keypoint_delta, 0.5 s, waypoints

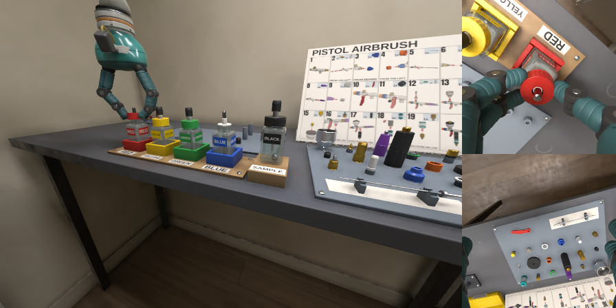R 245 -137 55, 0 100 0, -83 0 56, 126, tips 0 -75 146, 12 74 147, -12 74 147. L -222 32 364, 0 100 0, -98 0 -21, 23, tips 0 20 145, 12 -19 146, -12 -20 146. Base. Head 34 20. Camera 123, 0 35 94, 100 0 0

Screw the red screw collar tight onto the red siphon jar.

R500500500 L500497500514501502486501496t500479491i500516494m500514495 B500500500 E498500
